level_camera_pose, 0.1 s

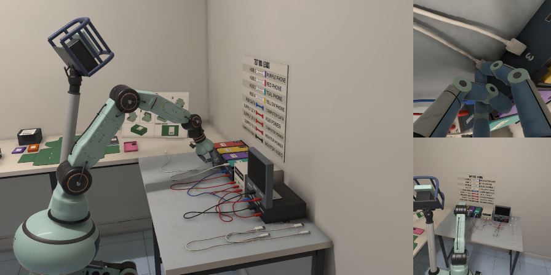R 20 681 1715, 40 91 11, 88 -42 23, 12, tips 0 28 101, 7 3 146, -6 1 145. Base. Camera 710, -1 30 95, 100 2 0
R505670679540591511588458523012t500500500i500500500m500500500 B500500500

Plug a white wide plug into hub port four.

R506670679540591511588458523008t500499499i497499498m502501499
